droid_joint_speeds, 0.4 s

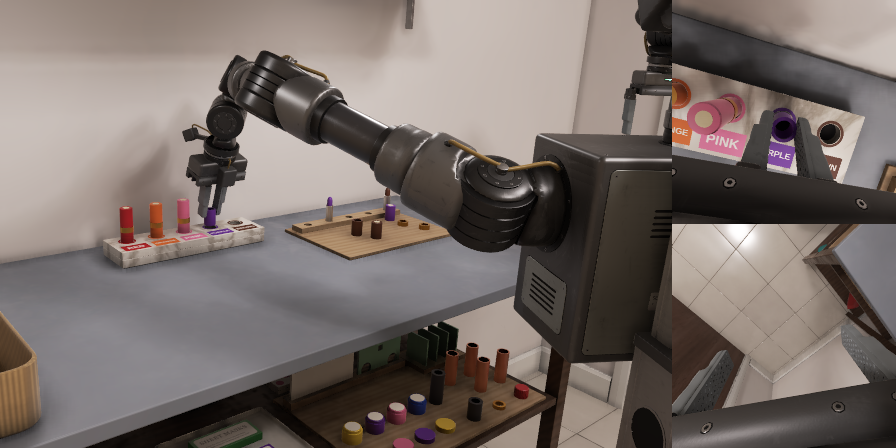R joints 141 16 -141 69 -84 55 122, 572 -311 263, 0 0 -100, 0 100 0, 110. L joints 118 47 -134 55 -68 17 -50, 626 623 70, 25 16 -96, 54 -84 0, 23. Torso joints 549. Base. Camera -761 623 460, 94 -18 -29, -17 -98 5

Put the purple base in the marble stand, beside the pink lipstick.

[0.00, 0.00, 0.00, 0.00, 0.00, 0.00, 0.00, 0.00, -0.11, 0.05, 0.17, 0.01, -0.04, -0.12, -0.03, 1.00, -0.001, 0.000, 0.000, 0.000]
